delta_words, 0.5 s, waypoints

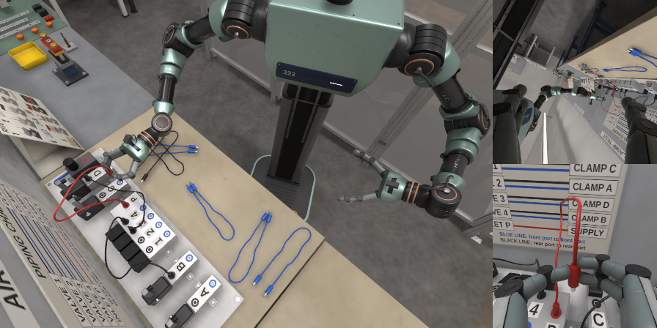R -418 757 401, -60 9 -79, -80 -11 59, 6, tips 0 -13 129, 12 10 130, -12 10 131. L 336 718 387, -80 34 49, -37 36 -85, 126, tips 0 75 145, 12 -74 147, -12 -74 147. Base. Camera 1780, 2 86 51, 100 -2 0

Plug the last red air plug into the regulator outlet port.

R left 1 down 1 away 2 tipaway 0 close 6t500512493i500489494m500487493 L left 2 up 1 away 2 tipaway 0 B443384460
